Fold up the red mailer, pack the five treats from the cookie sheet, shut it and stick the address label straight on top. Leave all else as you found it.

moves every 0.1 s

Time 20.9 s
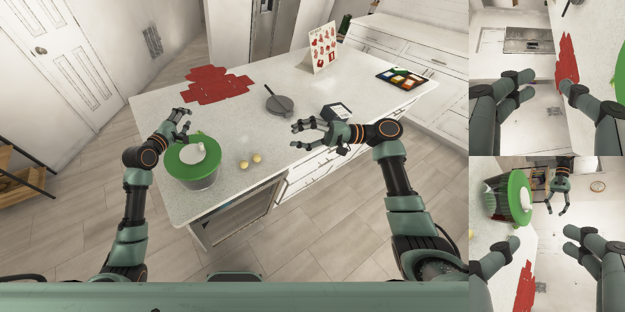C552 R547595344403517515484401503047t500461646i512525647m488525647e603607260 L453602373536517592494598484027t500523646i512479647m488479647e429626247 E500552

Rt500512500i500495500m500495500 B485543477
Rt500512500 B483550473
Rt500501500i500498500m500498500 B481556470
Rt500508498i500492498m500492498 B480559468
Rt500504500i500499500m500499500 B479562466
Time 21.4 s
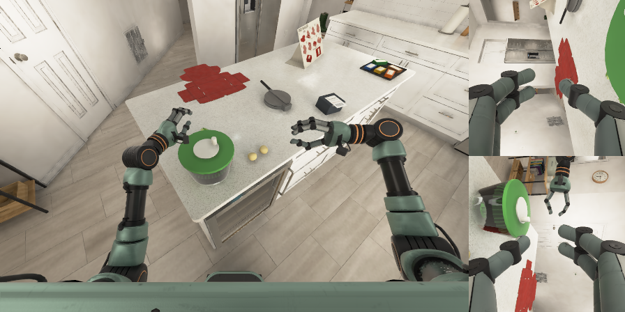C552 R547594344403517515483401503028t500474645i512519646m488519646e605607262 L454602374536517592494599484027t500523646i512479647m488479647e432626248 E500552

Rt500508498i500495499m500495499 B479565465
Rt500515495i500491497m500491497 B479564465
Rt500501501i500503501m500503501 B480561467
Rt500497502 B481558469
B482554471
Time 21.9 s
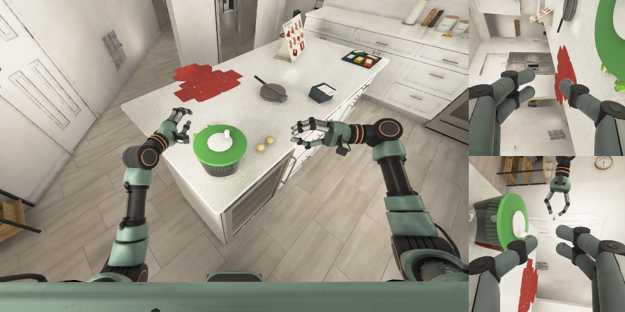C552 R548594345403517515483401503023t500479645i512520646m488520646e606607262 L454602374536517592494599484027t500523646i512479647m488479647e433626249 E500552

B484546474
B486540478
B489531483
B492521488
B496511494
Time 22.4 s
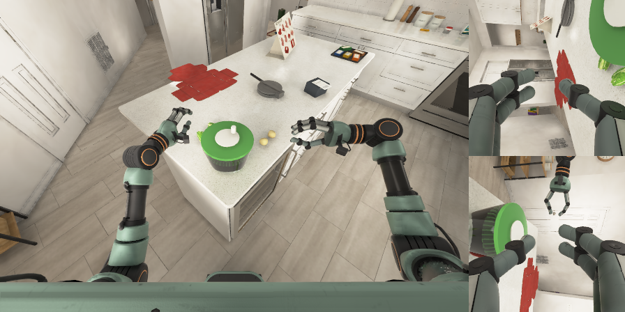C552 R548594345403517515483402503027t500478645i512521647m488521647e605607260 L454602374536517592494599484027t500523646i512479647m488479647e432626249 E500552

B499506497
B502508495
B505517489
B507527482
B509536476
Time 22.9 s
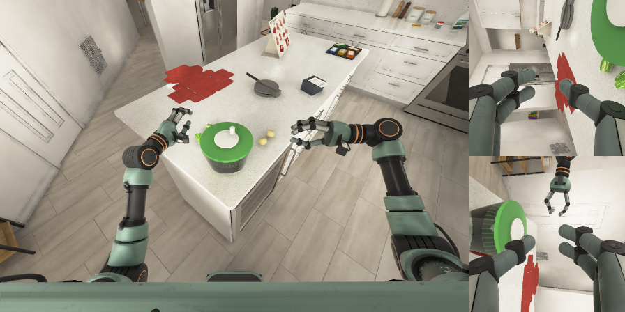C552 R547595344403517515484401503027t500478645i512521647m488521647e602607260 L453601374536517592494599484027t500523646i512479647m488479647e429626247 E500552

B512546470
B514553466
B515557463
B517560460
B518563458
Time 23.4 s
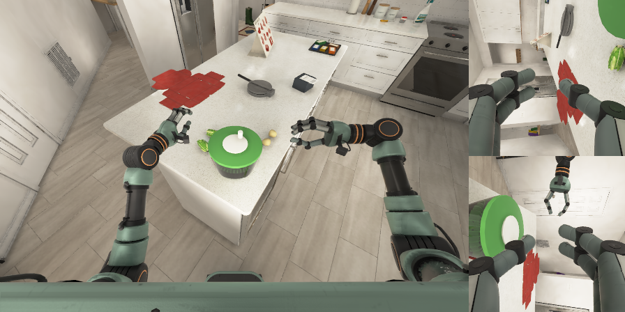C552 R547594345403517515483401503027t500478645i512521647m488521647e606607261 L454602374536517592494599484027t500523646i512479647m488479647e433626247 E500552

B518565457
B518565457
B518564457
B517560460
B515556463
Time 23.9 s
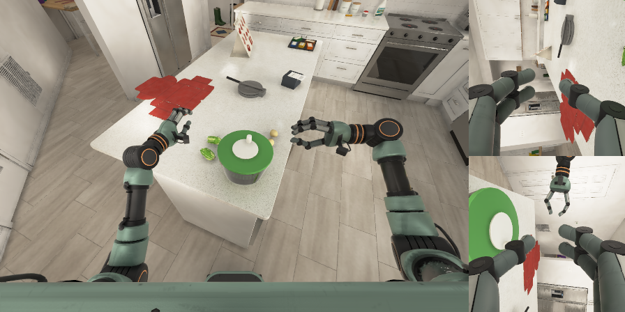C552 R548594344403517515483402503027t500478645i512521647m488521647e606607260 L454602374536517592494599484027t500523646i512479647m488479647e434626247 E500552

B514549467
B512544471
B509534477
B506526482
B504517489
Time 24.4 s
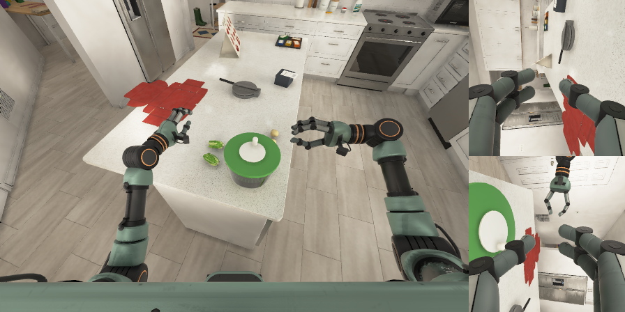C552 R548594344403517515483402503027t500478645i512521647m488521647e605607259 L454602373536517592494599484027t500523646i512479647m488479647e432626247 E500552

hold
B501503499
B501505498
B502511496
B502515496
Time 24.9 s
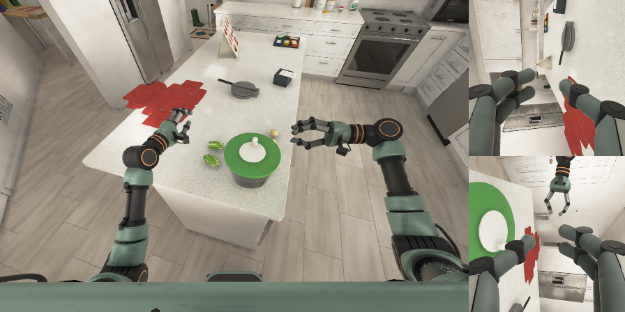C552 R547595344403517515484401503027t500478645i512521647m488521647e602607259 L453601374536517592494599484027t500523646i512479647m488479647e429626248 E500552

B503521495
B504525493
B505529491
B506533490
B506537488
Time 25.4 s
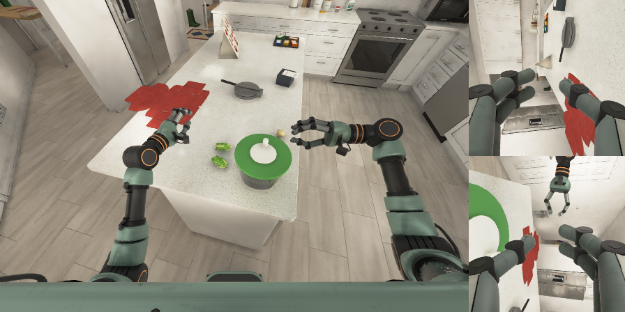C552 R547594344403517515483401503027t500478645i512521647m488521647e604607260 L454602374536517592494599484027t500523646i512479647m488479647e431626248 E500552

B507541487
B508545486
B509549486
B509551485
B509556483
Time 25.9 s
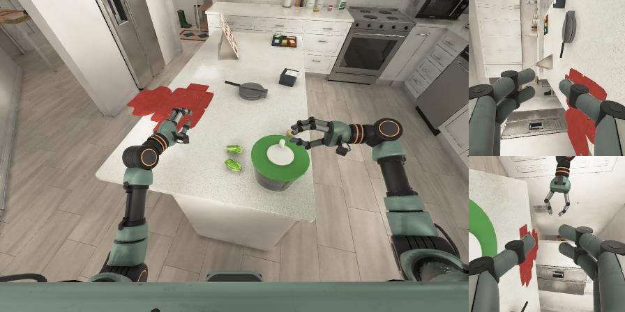C552 R547594344403517515483401503027t500478645i512521647m488521647e605607260 L454602374536517592494599484027t500523646i512479647m488479647e432626247 E500552

B510558482
B510560482
B511563481
B511565480
B512567480
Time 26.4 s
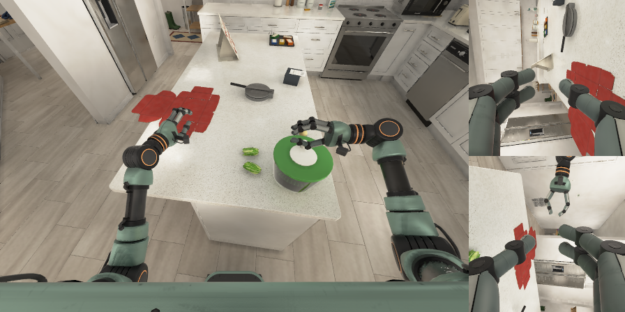C552 R547594344403517515483401503027t500478645i512521647m488521647e606607260 L454602374536517592494599484027t500523646i512479647m488479647e433626247 E500552

B513569479
B513571479
B513572478
B513574478
B513574478
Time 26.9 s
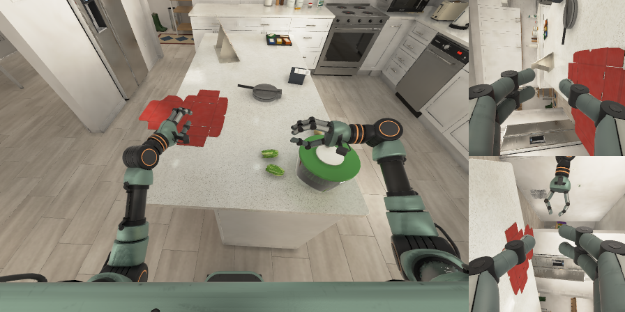C552 R547594344403517515483401503027t500478645i512521647m488521647e606607260 L454602374536517592494599484027t500523646i512479647m488479647e433626247 E500552

B513574478
B513572478
B513573477
B513574477
B513572479
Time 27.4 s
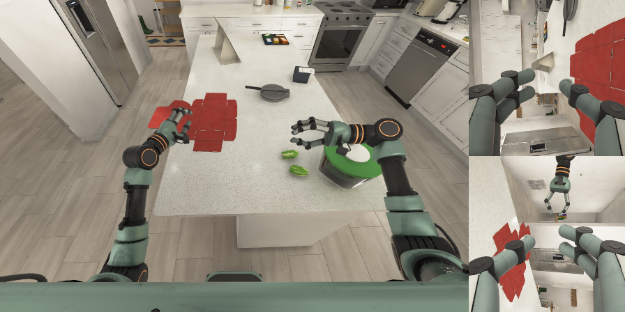C552 R547594344403517515483401503027t500478645i512521647m488521647e606607259 L454602374536517592494599484027t500523646i512479647m488479647e433626247 E500552

B513572479
B512569479
B512568479
B512567479
B511563481
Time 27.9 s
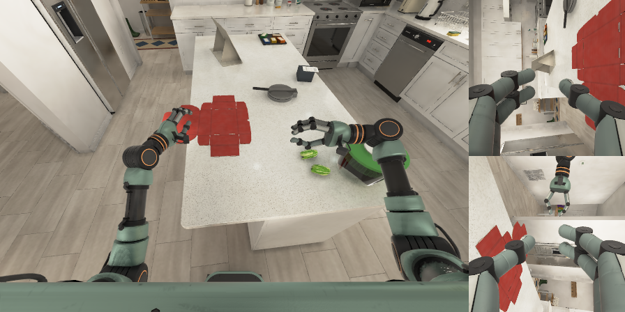C552 R548594344403517515483401503027t500478645i512521647m488521647e607607259 L454602374536517592494599484027t500523646i512479647m488479647e433626247 E500552

B511562481
B511559482
B510555484
B509554484
B508550485
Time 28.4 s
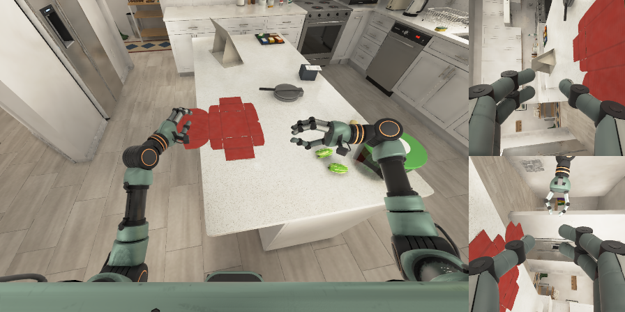C552 R548594344403517515483401503027t500478645i512521647m488521647e606607259 L454602374536517592494599484027t500523646i512479647m488479647e433626247 E500552

B508546486
B507541487
B506537488
B505534490
B505530492
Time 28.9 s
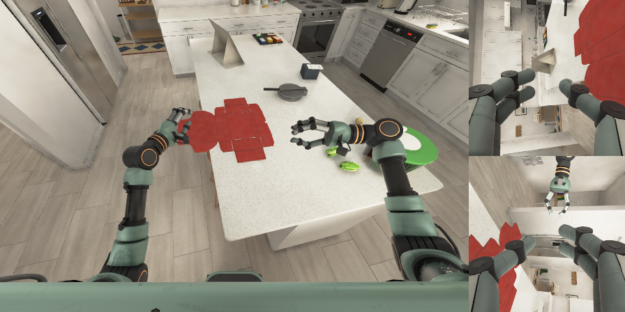C552 R548594344403517515483401503027t500478645i512521647m488521647e605607259 L454602374536517592494599484027t500523646i512479647m488479647e431626247 E500552

B504525493
B504520494
B503516495
B502511496
B501507497
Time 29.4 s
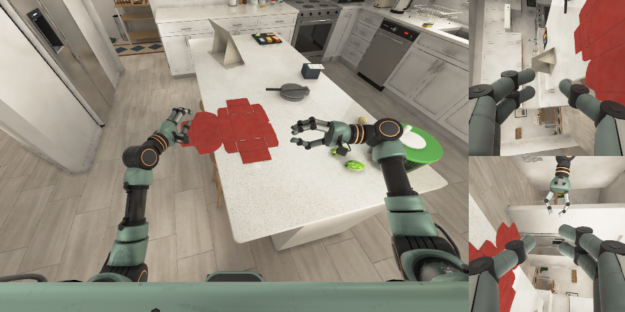C552 R548594344403517515483401503027t500478645i512521647m488521647e604607259 L454602374536517592494599484027t500523646i512479647m488479647e430626248 E500552

hold
hold
hold
hold
hold
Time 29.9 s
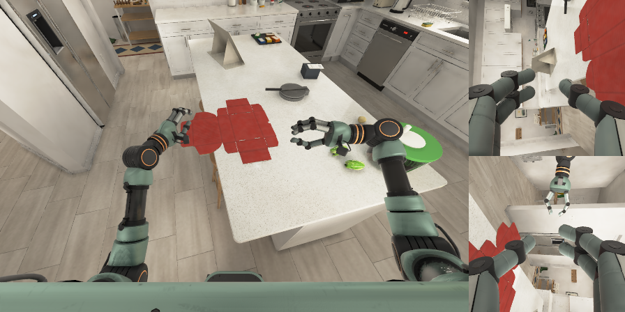C552 R547594344403517515483401503027t500478645i512521647m488521647e603607259 L454602374536517592494599484027t500523646i512479647m488479647e429626248 E500552

hold
R499500499 L499500499
R499504498e499506501 L499505498e500505501
R500513498e499514501 L500513498e500514501
R500520499e499521501 L500520499e500520501
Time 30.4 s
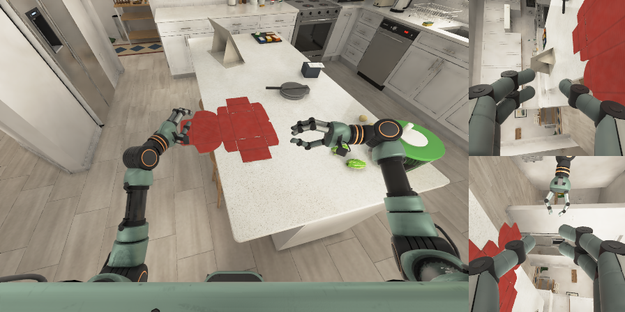C552 R548595344403517515483401503027t500478645i512521647m488521647e603606259 L454602374536517592494599484027t500523646i512479647m488479647e430625248 E500552

R500524499e498523501 L499524500e501521500
R499525499e498523500 L499525499e500521499
R499521499e498521501 L499521498e500520500
R499516499e499519502 L499516498e500519502
R499512498e501518503 L499512499e500519504
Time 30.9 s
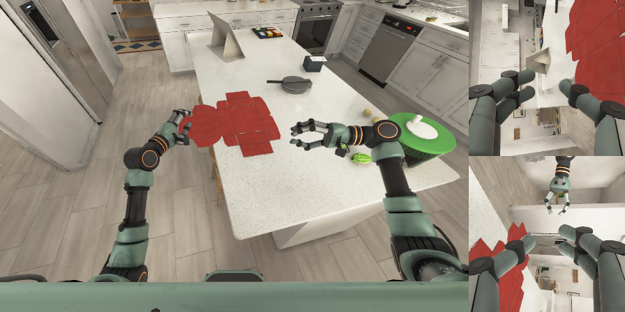C552 R547596344403517515483401503027t500478645i512521647m488521647e603607259 L454603374536517592494599484027t500523646i512479647m488479647e430625247 E500552

hold
hold
hold
hold
hold
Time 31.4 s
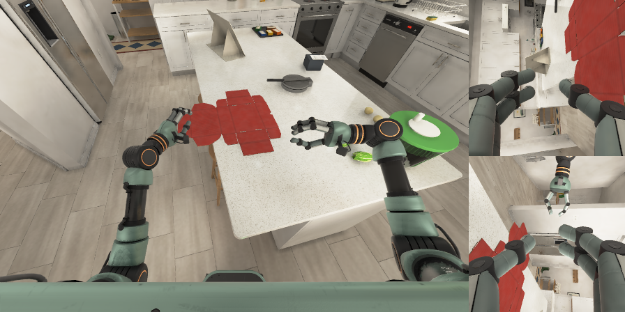C552 R547595344403517515483401503027t500478645i512521647m488521647e603607259 L454602374536517592494599484027t500523646i512479647m488479647e430626248 E500552

R495510480 L503520499
R491520461 L507540500500501500500
R489523453 L509546499500502500500
R489523453 L507546499
R489523454 L506547501500501500500
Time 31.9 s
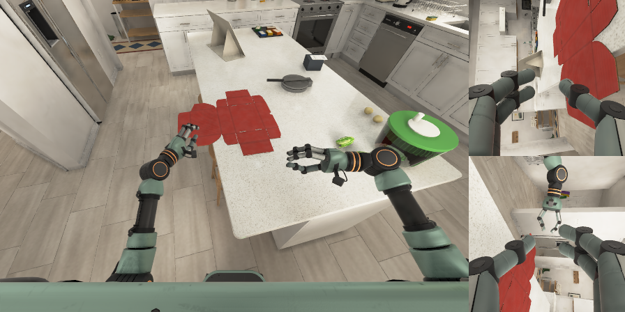C552 R543604326403517515483401503027t500478645i512522647m488522647e610607240 L457621374538517591494599484027t500523646i512478647m488478647e434627243 E500552

R489524455 L505548504500501500500
R488525454 L504549506500501500500
R488524455 L503547506500502500500
R488524454 L501547507
R489523454 L499542509500501501500
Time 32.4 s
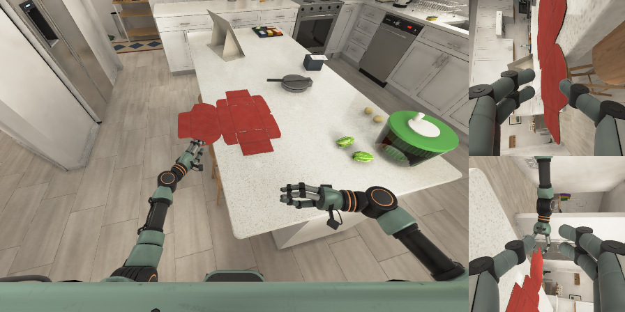C552 R537618302403517515483401503027t500478645i512522647m488522647e618598218 L459647378540517590494599484027t500523646i512478647m488478647e436627246 E500552

R489524453500500499500 L498527506
R490522457
R493513472
L500499499
hold
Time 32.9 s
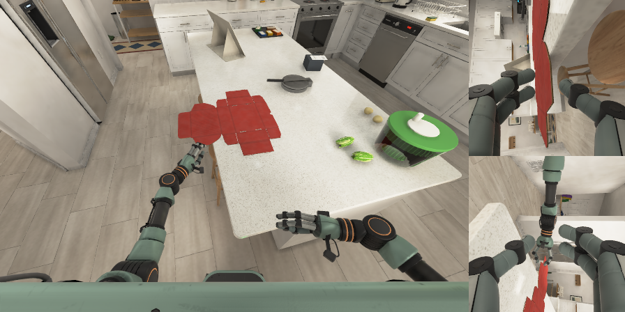C552 R533627286403517516483402503027t500478645i512522647m488522647e618593207 L459654380540517590493598484028t500523646i512478647m488478647e436626250 E500552

R500500501
hold
hold
hold
L500498498
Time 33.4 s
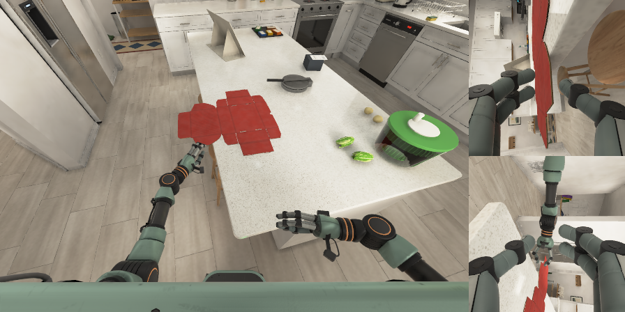C552 R533627286403518515483402503027t500478645i512522647m488522647e618593206 L459654380540517590493598484028t500523646i512478647m488478647e436626250 E500552

hold
hold
hold
L497503507
L496507514
L495506518
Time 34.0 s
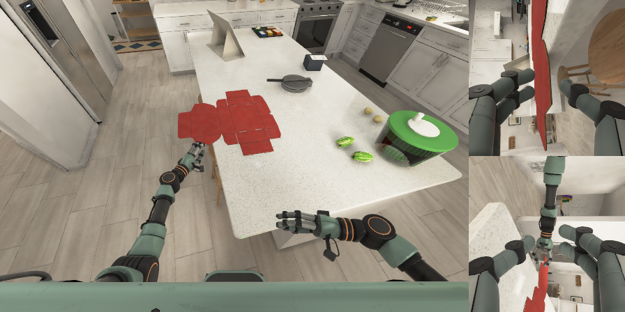C552 R533627286403518515483402503027t500478645i512522647m488522647e618593206 L459656383540517590493598484028t500523646i512478647m488478647e436625254 E500552

L495504519
L495502519
L496501517
L497499510
hold
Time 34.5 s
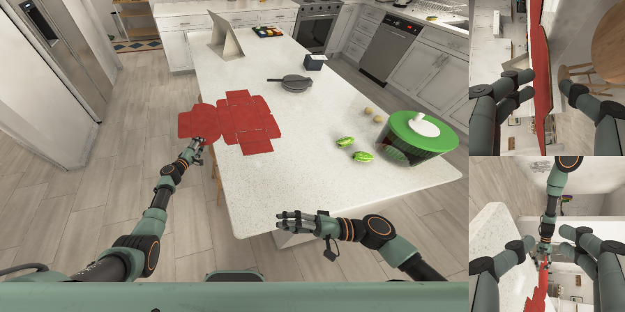C552 R533627286403518515483402503027t500478645i512522647m488522647e618593206 L457657392541517590493598484028t500523646i512478647m488478647e435621264 E500552

L499499499
hold
Lt500495500i500505500m500505500
hold
Lt500495500i500505500m500505500
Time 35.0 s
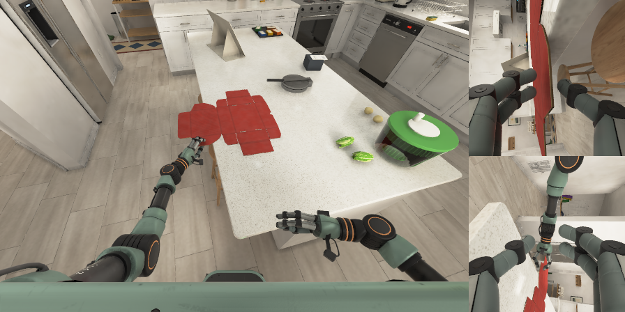C552 R533627286403518515483402503027t500478645i512522647m488522647e618593206 L457657392540517590493598484021t500520646i512481647m488481647e435621264 E500552

Lt500495500i500506500m500506500
Lt500495500i500505500m500505500
Lt500495500i500506500m500506500
Lt500495500i500506500m500506500
Lt500495500i500506500m500506500
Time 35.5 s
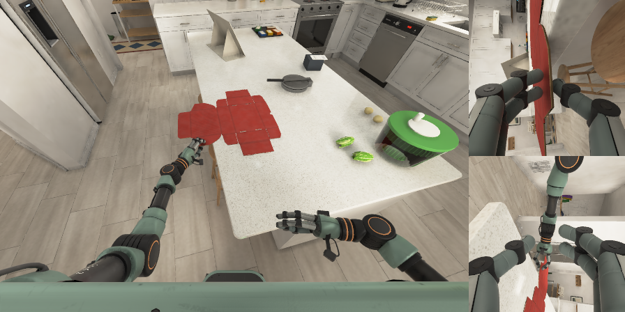C552 R533627286403518515483402503027t500478645i512522647m488522647e618593206 L457657392540517590493598484007t500513646i512489647m488489647e435621264 E500552

Lt500495500i500506500m500506500
Lt500495500i500505500m500505500
Lt500494498i500505498m500505498
Lt500484491i500513493m500512493
Lt500475484i500520488m500520488
Lt500473482i500521487m500521487
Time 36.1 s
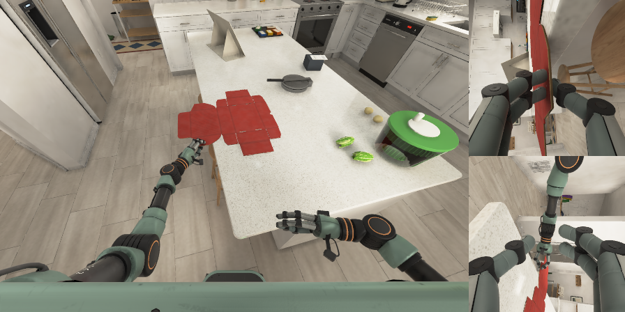C552 R533627286403518515483402503027t500478645i512522647m488522647e618593206 L457657392540517590493598484000t500508645i512494646m488494646e435621264 E500552

Lt500473483i500522488m500521489
hold
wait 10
L499500499
hold
hold
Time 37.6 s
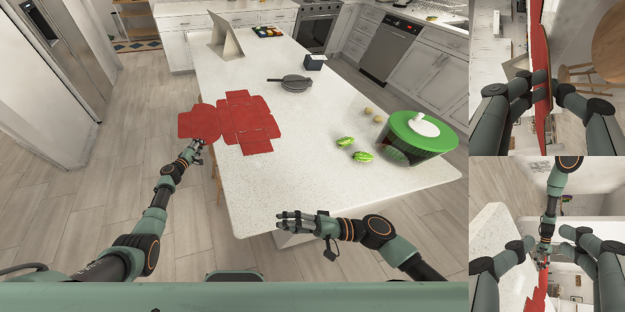C552 R533627286403518515483402503027t500478645i512522647m488522647e618593206 L457657392540517590493599484000t500508645i512494646m488494646e435621265 E500552

L499492499
L499485498500501500500
L502488489500507500500
L505495479500514500500
L507499474500517500500
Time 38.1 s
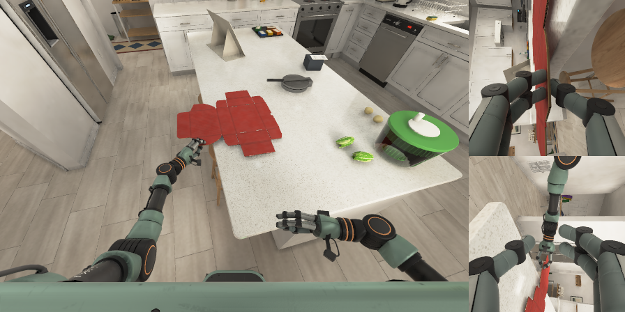C552 R533627286403518515483402503027t500478645i512522647m488522647e618593206 L458653388549518585491598485000t500508645i512493647m488494646e432622261 E500552

L508498474500518500500
L508498475500518500500
L508499475500518499500
L507499474500518499500
L507499474500518500500
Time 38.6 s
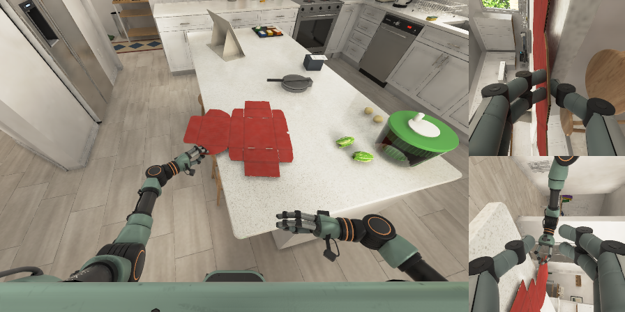C552 R533627286403518515483402503027t500478645i512522647m488522647e618593206 L463653374573517566487598488000t500508645i512493647m488494646e426622259 E500552

L508498474500518500500
L508498475500518500500
L508499475500519500500
L508499475500518500500
L508499476500518500500
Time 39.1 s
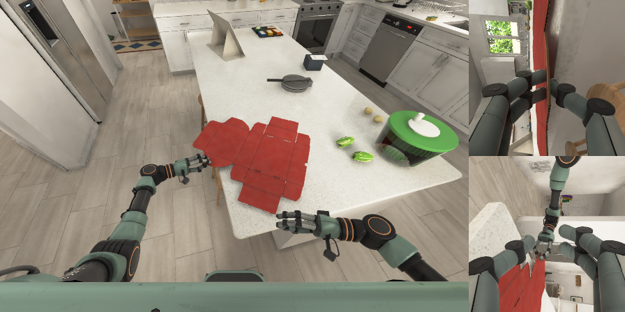C552 R533627286403518515483402503027t500478645i512522647m488522647e618593206 L468653360590518539484598493000t500508645i512493647m488494646e423621261 E500552

L508498476500518500500
L508499475500518500500
L509499475500518500500i500523487
L509498475500518500500
L508500476500517500500
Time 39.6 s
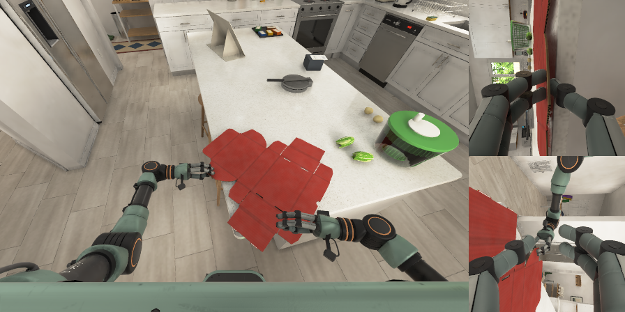C552 R533627286403518515483402503027t500478645i512522647m488522647e618593206 L473653346598518508483598499000t500508645i512493647m488494646e424619266 E500552

L505506485500511500500
L502512494
L500509498
L500503499500501500500
hold
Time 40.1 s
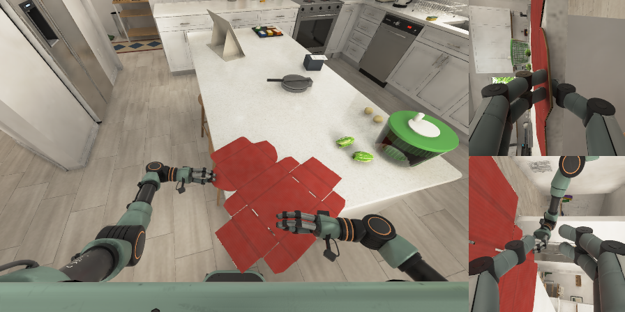C552 R533627286403518515483402503027t500478645i512522647m488522647e618593206 L474657342599517499483599500000t500508645i512494646m488494646e425618269 E500552

L500500499500500501500
hold
hold
Lt500480488i500518491m500515493
Lt500493497i500506498m500505498
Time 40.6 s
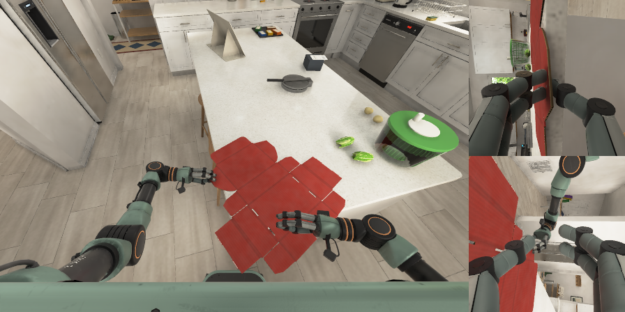C552 R533627286403518515483402503027t500478645i512522647m488522647e618593206 L474657342598517499483598500000t500508645i512494646m488494646e425618269 E500552

Lt500501500i500499500m500499500
L500499499t500502500i500498500m500498500
Lt500503500i500497500m500497500
Lt500503500i500496500m500496500
Lt500512500i500487500m500487500
